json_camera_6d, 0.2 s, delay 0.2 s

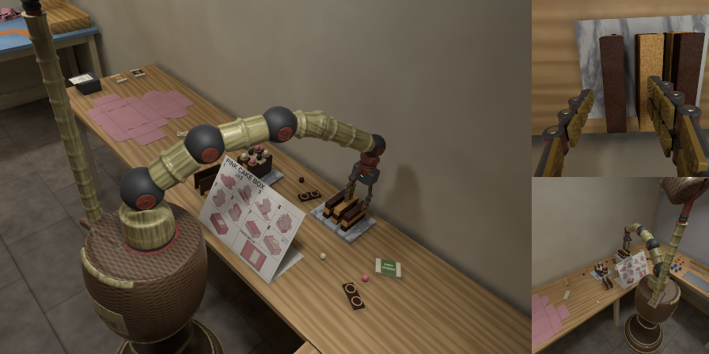R 364 98 1593, -7 76 65, -68 -51 52, 63. Base. Camera 1222, 7 -76 -65
{"arm": {"position": [0.364, 0.098, 1.593], "rotation": [-0.728, 0.405, -0.554, -0.682, -0.511, 0.523], "gripper": 0.063}, "base": [0.000, 0.000, 0.000]}

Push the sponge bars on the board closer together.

{"arm": {"position": [0.351, 0.091, 1.604], "rotation": [-0.727, 0.403, -0.555, -0.682, -0.512, 0.522], "gripper": 0.095}, "base": [0.000, 0.000, 0.000]}
